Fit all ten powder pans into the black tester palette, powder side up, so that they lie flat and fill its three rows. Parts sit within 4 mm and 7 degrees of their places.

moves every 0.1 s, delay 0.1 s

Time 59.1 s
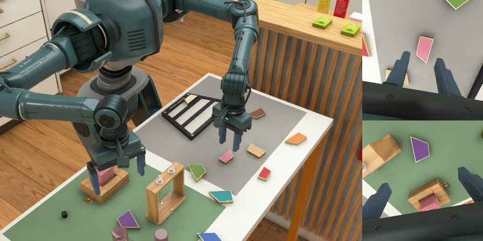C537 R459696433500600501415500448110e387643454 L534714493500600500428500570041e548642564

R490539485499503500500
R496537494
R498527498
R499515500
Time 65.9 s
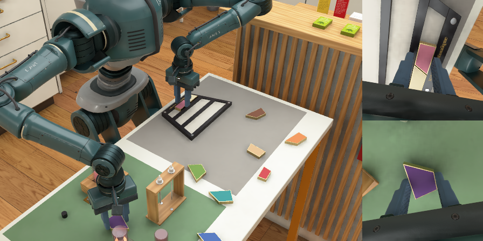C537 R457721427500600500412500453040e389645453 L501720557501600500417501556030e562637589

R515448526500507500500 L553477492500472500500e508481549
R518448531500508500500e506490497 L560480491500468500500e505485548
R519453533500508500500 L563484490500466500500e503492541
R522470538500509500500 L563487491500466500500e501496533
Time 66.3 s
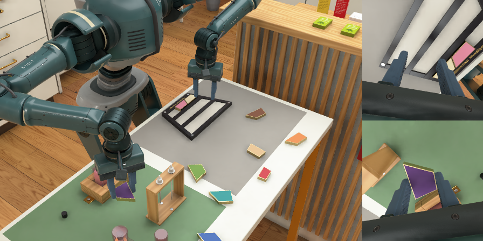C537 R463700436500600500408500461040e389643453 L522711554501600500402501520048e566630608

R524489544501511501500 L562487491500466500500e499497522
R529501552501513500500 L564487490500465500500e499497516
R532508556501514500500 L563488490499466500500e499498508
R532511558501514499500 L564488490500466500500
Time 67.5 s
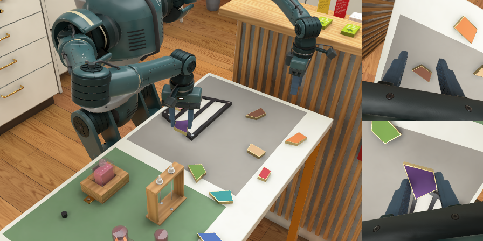C537 R501702505499600499402499518040e451632450 L593697543499600500459500409048e566629612

R533512558500514499500
R534512559500515499500 L500500500
R535512559500515499500
R534514557501514499500
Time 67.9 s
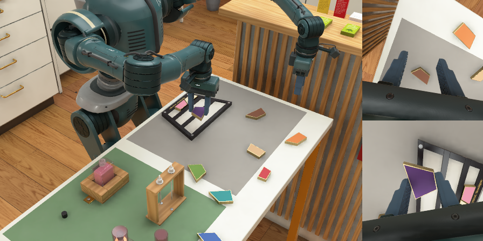C537 R515708530499600499408499538040e478635467 L594697543500600500461500408048e566629611

R531516554501513499500
R527517546500511499500
R521516535500509499500
R515512523501506499500
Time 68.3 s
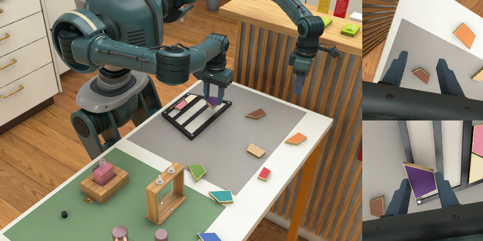C537 R527714553499600499417499555040e494641488 L595697543500600500461500408048e566629611

R509506512501503499500
R504503504
hold
hold
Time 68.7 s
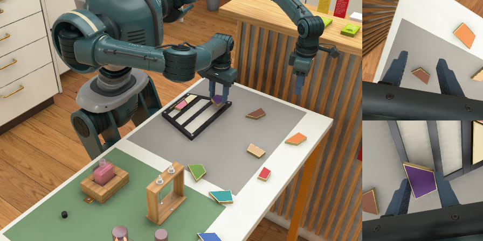C537 R531717559500600500420499560040e497644495 L594697543500600500461500408048e566629611

hold
R498504500
R497508501500500501500
R497509501
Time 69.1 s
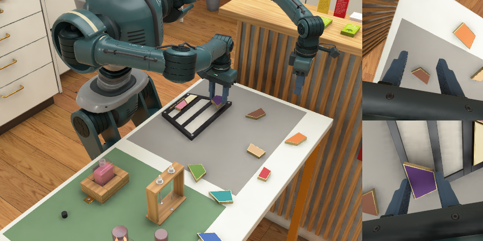C537 R531719559499600500420499560040e497644494 L594697543500600500461500408048e566629611

R499508501e501500502
R500507501
R501505501
R501504500
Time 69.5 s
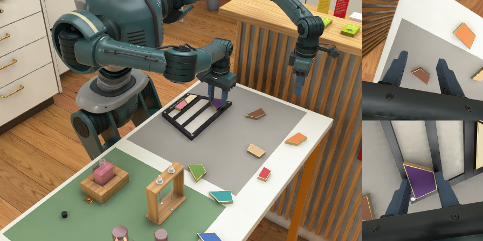C537 R531722560499600500420499560040e497645495 L594697543500600500461500408048e566630611

R500503500500500500510
R500502500500500500504
R500500500
R500495500
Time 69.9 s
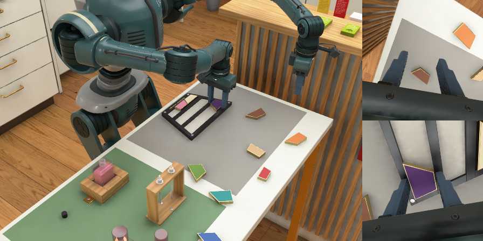C537 R531723560499600500420499560044e497646496 L594697543500600500461500408048e566630611

R500490498
R499485487500497500500
R498482473500493500511
R496480456500490500500
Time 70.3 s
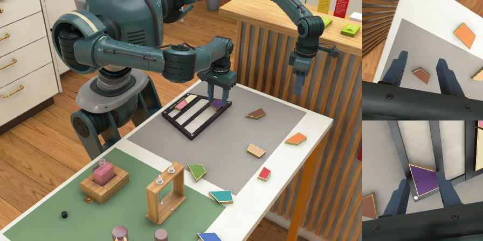C537 R531718556499600500418499557044e496644493 L595697543500600500461500408048e566630611

R495481444500487500500
R494488436500485501500
R493496435500484501500 L499501499
R493500433500484501500 L495503494500501500500
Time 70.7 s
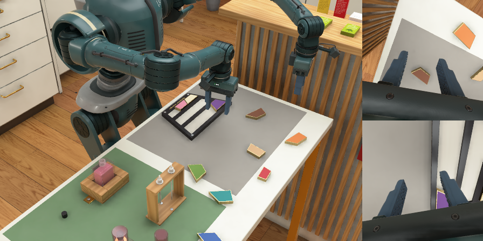C537 R528712532499600501408499540055e486639476 L594697543500600500461500408048e566630611

R493500434500484500500 L490506488500503500500e500499490
R494500434499484500500 L481510478500505500500e499500483
R494501433499483500500 L473514469500507500500e498504475
R494501434500484501500 L467517462500509500500e496507469
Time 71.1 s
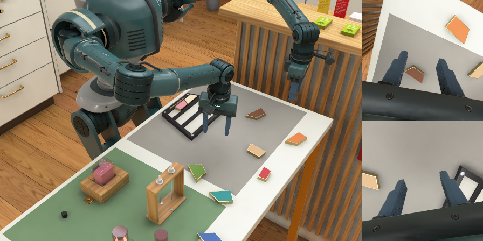C537 R526712503499600500402499517055e470638460 L588700536500600500456500410048e566630607

R494500433500484500500 L464519458500510500500e493507464
R494500434499484500500 L462520458500511500500
R494500434499484500500 L462520458500511500500
R494500433500483500500 L464519458499510500500
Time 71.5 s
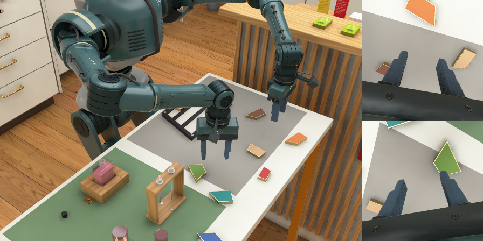C537 R523712475499600500400499494055e455639451 L573708519500600501443500418048e563633592

R494501434500484500500 L467518462499509500500
R494500433499484500500 L471515468500508500500e484510468
R494500433499483501500 L478511475500506500500e485505473
R494503434500483501500 L486507483499504500500e490503483
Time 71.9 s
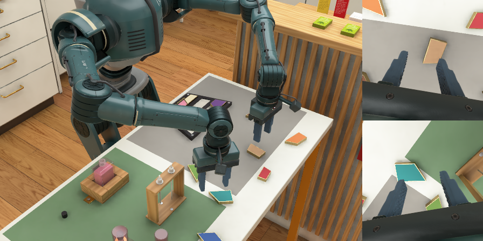C537 R520712446500600500405500470055e447641448 L560715503500600501433500426048e557639576

R495507439500485500500 L493504491499502500500e495503492
R496508447499487500500 L497502497500501500500e498503496
R497508460499489500500
R498505474499493500500
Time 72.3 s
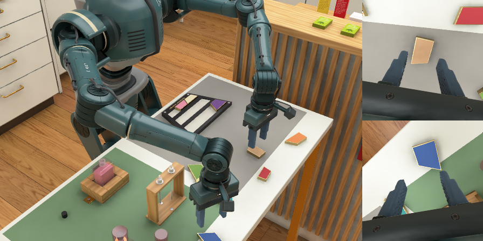C537 R518714421499600501413500451055e448645448 L557717500500600500431500428048e553641571

R499504485499496500500
hold
hold
R501500500
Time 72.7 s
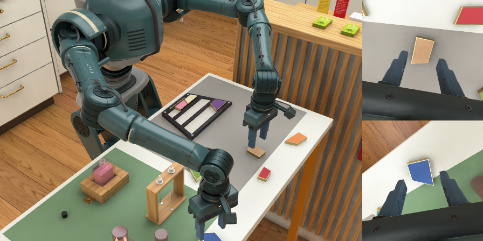C537 R517716416500600500415500447055e451646449 L557717500500600500431500428048e553641572

hold
hold
L500510500
L500519500
L500521500
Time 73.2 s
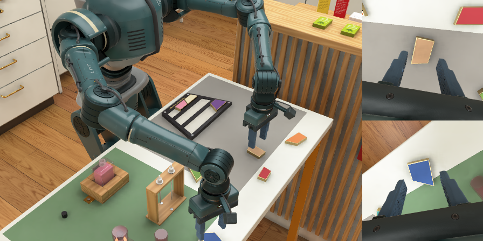C537 R517716415500600500415500447055e452646449 L557718500500600500431500428048e553641571

L500517500
L500512501
L500507500500499500477
L500503500
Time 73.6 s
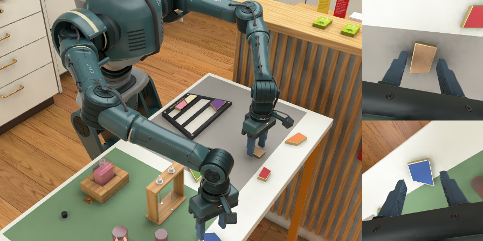C537 R517716415500600500415500447055e452646449 L556726500500600500431500428048e553646571

hold
L500500500
hold
hold
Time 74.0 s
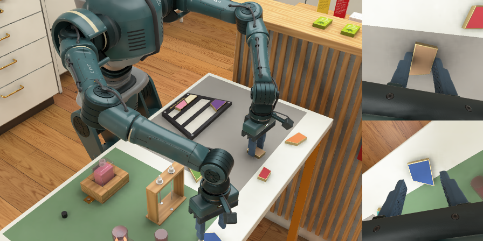C537 R517716415500600500415500447055e452646449 L557727500500600500431500427033e553647570

L500499500
L500496500
L499490501500501500500
L497482506500504500500
L492476513500508500500
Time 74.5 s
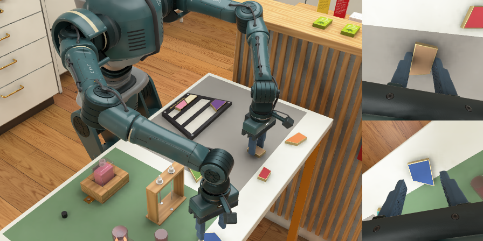C537 R517716415500600500415500447055e452646449 L556725500500600500431500428033e553646571

L484473526500517500500e514474525
L476475539500525500500e517472536
L471483549501531500500e516476539
L469492552501533500500
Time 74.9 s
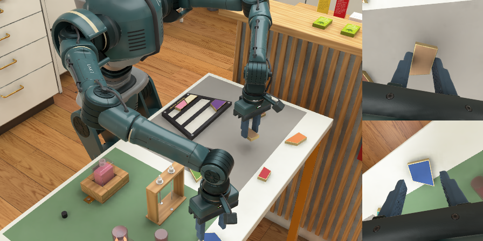C537 R517716415500600500415500447055e452647449 L550714511500600499416500446033e559636582

L467498554501535500500
L467500554501535500500
L467501554502535500500e506493531
L468502553502534500500e504493528
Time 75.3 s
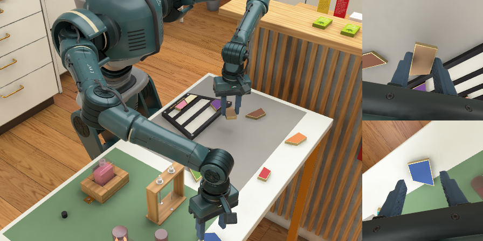C537 R517716415500600500415500447055e452646449 L536712533501600499400501493033e564631598

R500500500 L469508551501533500500
L471513547501531501500
L476516539501525501500
L482514529501519500500
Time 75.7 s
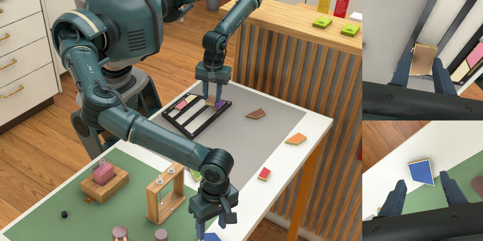C537 R517716416500600500415500447055e452647449 L523714555500600500409500541033e566630609

L488510519500512500500
L493506511500507500500
L498502505500503500500
L499501501
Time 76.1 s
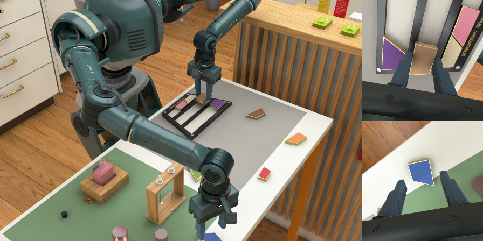C537 R517716416500600500415500447055e451647449 L518719564500600500419500558033e567633612

hold
hold
L500502499
R500501500 L500506499501500501500
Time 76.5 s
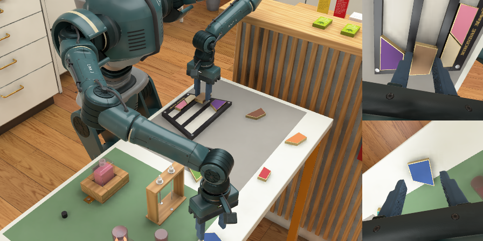C537 R517716415500600500415500447055e451647449 L517719564500600500419500559033e567633612

R501509501 L500508500
R502517502 L500507500
R502519502 L500506500e500501497
R501516500500501500500 L500506501
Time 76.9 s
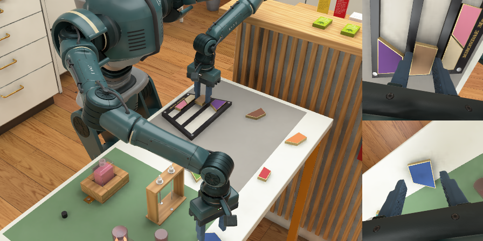C537 R518720416500600500415500447055e452648450 L517722564499600501419499559033e567635611

R500512500 L501504501
R500508500500500500477 L501503500500500500510
L500501500500500500504
hold
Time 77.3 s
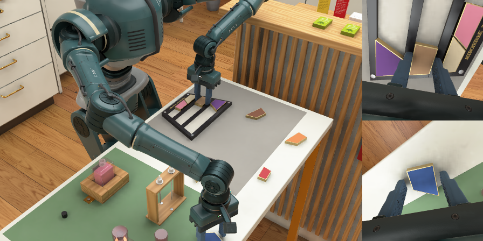C537 R518725416500600500415500447055e454651450 L517724564499600501419499559033e567636610

hold
hold
hold
hold
R500496500 L500496500
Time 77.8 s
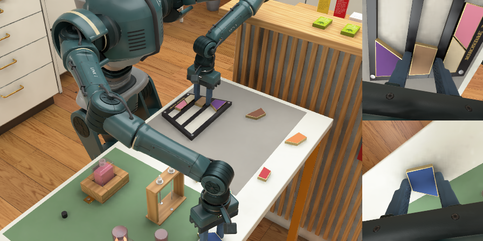C537 R518725416500600500415500447040e454651451 L517724564499600501419499559037e567636610

R500490502 L501491499
R500481507500502500500 L509486493500502500500
R501475516500505500500 L519483486500505500511
R501473533500509500500 L530480478500507500500
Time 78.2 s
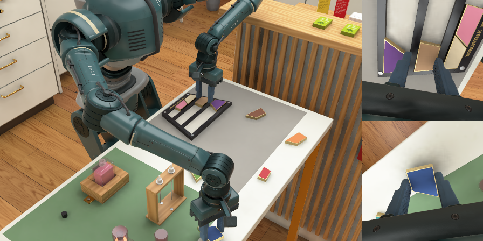C537 R518719418500600500414499449040e452649450 L520719562499600501421499561038e567633611

R502475549501512500500 L539478471500509500500
R502483559501515499500e487483496 L544479466500511499500e498488498
R502492563501516499500 L546482465500511499500e498491492
R502497565501517500500 L547483464499511499500e498495488
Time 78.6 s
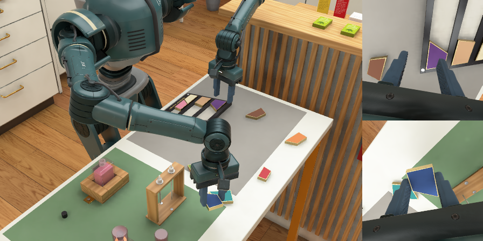C537 R519711439500600500406500466040e446641447 L537711549500600501430499571048e566628613

R503499565501517500500 L547484464499512500500e499500486
R503500566500517500500 L547483464500512500500e498500480
R503500564500516500500 L546484465500511499500
R503500566501517500500 L545484465499511499500
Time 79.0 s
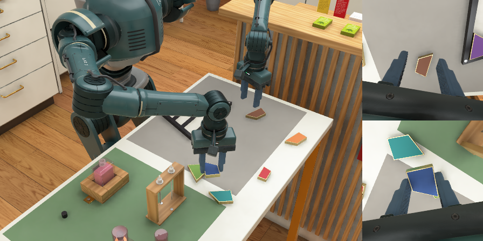C537 R520710467500600499400500490040e448638448 L557704534499600501443499582048e565627606

R503500566501517500500 L543486467499511499500
R503500565501517500500 L536489473500509499500
R503500565501517499500e533496517 L528491479500507499500e494502477
R502500564500517499500 L517495486500504499500
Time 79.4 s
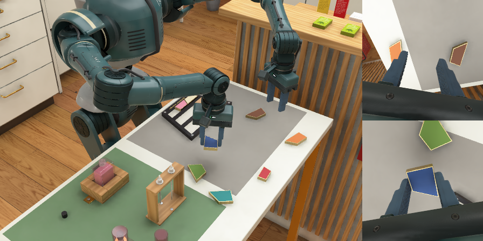C537 R521710495499600500401500515040e459638453 L573698521499600501455499589048e563630595

R502499565500517500500 L510496492499502499500
R503500565501517500500 L504499497
R503501564501517500500
R503506561500516499500
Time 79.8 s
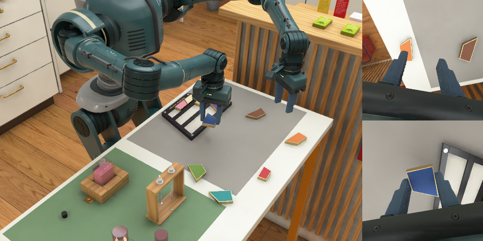C537 R522710523500600500408500539040e475637463 L577697518500600500458500591048e562630591

R502512557500515499500e533507538
R501516547501513500500e526509534
R502515535501510500500
R501511523501506500500
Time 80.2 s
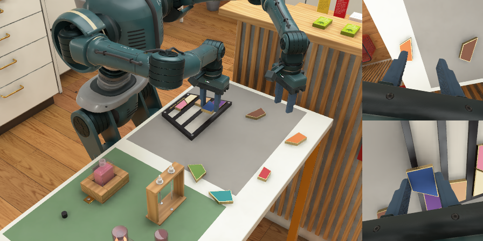C537 R523716545499600500418500557040e489640479 L577697518500600500458500591048e562630591

R500506513500503499500
R501502505
R500501501500500500500
hold
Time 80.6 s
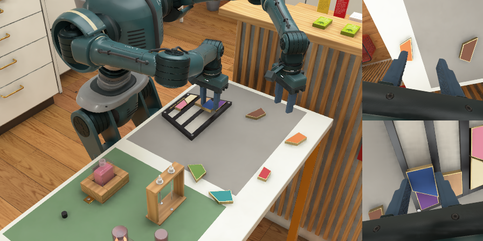C537 R523718550500600500420500560040e492642484 L577697518500600500458500591048e562630591

hold
R500503499501500501500
R500507498502500502500
R500508498
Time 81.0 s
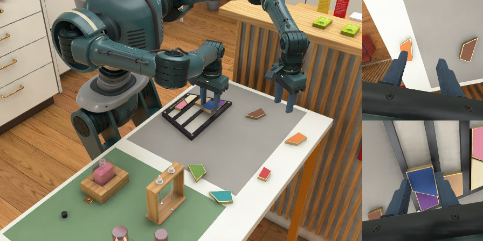C537 R523719550499600501420499560040e492643484 L577697518500600500458500591048e562630591

R500507499
R500506501
R500506501
R501505501
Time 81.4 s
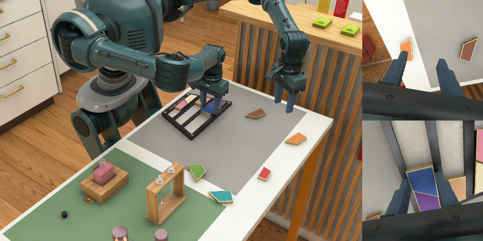C537 R523722550498600502420497560040e492645484 L577697518500600500458500591048e562630591

R501503501500500500510
R500501500500500500504
hold
R500496500
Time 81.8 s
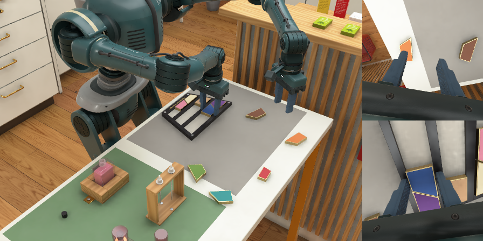C537 R524723550498600502420498560044e492646484 L577697518500600500458500591048e562630591

R500491498500501500500 L501501500
R498485491500508500500 L506507499500498500500
R497483482500516500511 L511515497500495500500
R496480470500526500500 L519527494500491500500
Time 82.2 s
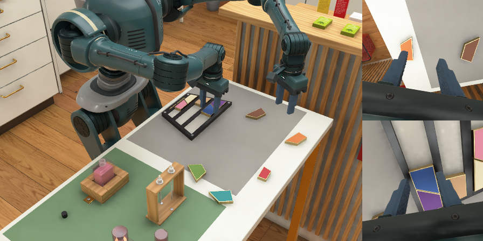C537 R523719547498600502425498566044e491644482 L579699518500600500456500590048e562631590

R494481461500533500500 L526535492500488500500
R492487455499538500500 L526535493500487500500
R491494452499541500500 L522530494500489500500
R492498452499542500500e469493471 L515520495500492499500
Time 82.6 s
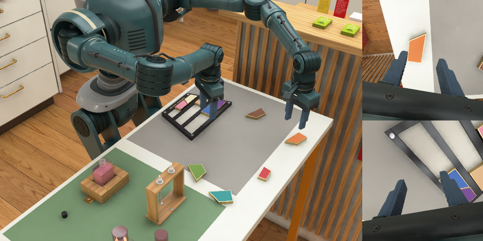C537 R520712530500600502466498594055e482638470 L589712515499600500441500581048e560640584

R492500452500541500500e468494474 L509511497500496499500
R492501452500541501500e466495475 L504505499
R492500452499541501500 Le500497498
R492500452499541501500 L500500500
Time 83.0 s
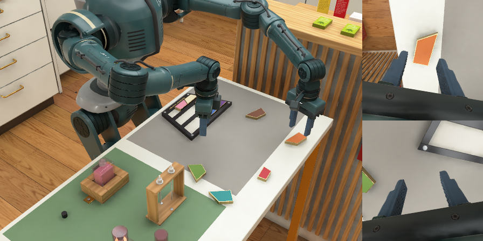C537 R517712509500600502527498596055e467636458 L592717514500600500437500578048e558646579

R492500452499541500500
R491504454499540500500
R492507457499537501500
R494509463500531501500
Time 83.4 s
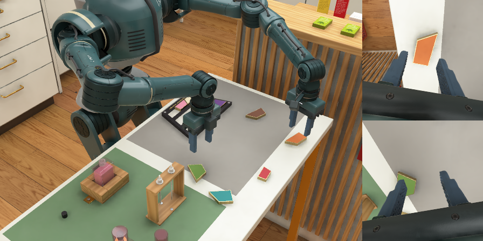C537 R513713489500600501577499564055e453636450 L592717514500600500437500578048e558645579

R495508471500524500500
R497506482499515500500
R498503491499509500500
R500501496
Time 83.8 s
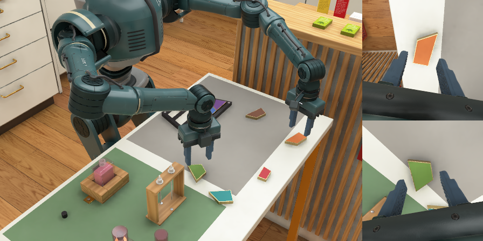C537 R511716478500600500593500537055e446638448 L592717514500600500437500578048e558645579

hold
R500500500
hold
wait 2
L500510500500499500500
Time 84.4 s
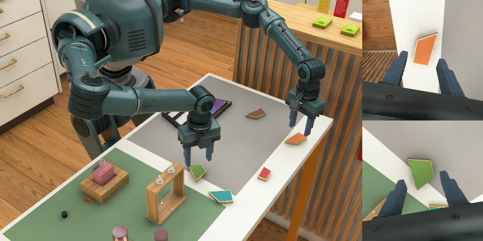C537 R511716478500600500594500535055e446638448 L592717514500600500437500578048e558645579

L499520501
L499522501
L499517500
L500511500
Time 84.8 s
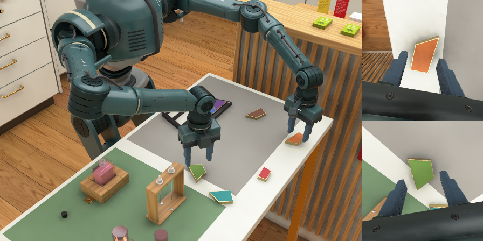C537 R511716478500600500594500535055e446638448 L592724515500600500436500577048e558648578

L500507500500500500477
L500504500
hold
hold
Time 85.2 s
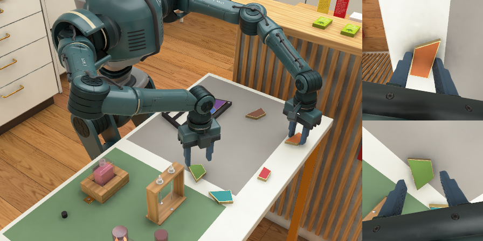C537 R511716478500600500594500535055e446638448 L592727515500600500436500577034e557651577

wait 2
L500499500
L500496500
L499491501
L494482503
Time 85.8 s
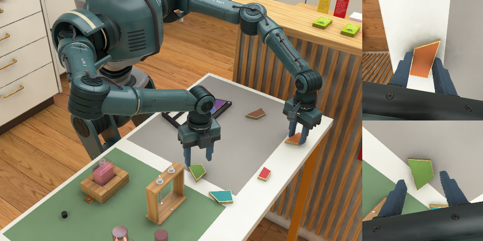C537 R511716478500600500594500535055e446638448 L592726515500600500436500577033e557650578

L486475506500499500500
L472472513500497500500e513471530
L459475519500496500500e512467534
L449483524500496501500e510473534
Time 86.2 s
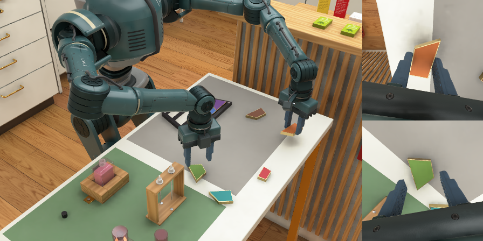C537 R511716478500600500594500535055e446638448 L585717517501600500435500576033e561642586

L444492526500495501500e507480530
L441497527500495501500e504483524
L442500527501495501500e502487519
L442501527501495501500e501490514
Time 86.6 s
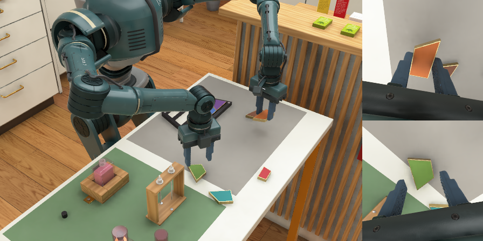C537 R511716478500600500594500535055e446638448 L562712528501600499430501571033e565631599

L442501526501495501500e500491508
L441501527501495501500e499492503
L442502526500495501500e498493498
L443507525500495501500e497497490
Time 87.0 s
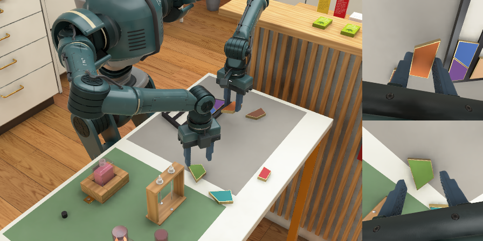C537 R511716478500600500594500535055e446638448 L538712540501600500425501566033e564627603

L446512524501496501500e498502484
L455514521501496501500e497507480
L466514515500497501500e496508480
R500501500 L477511510e498508487
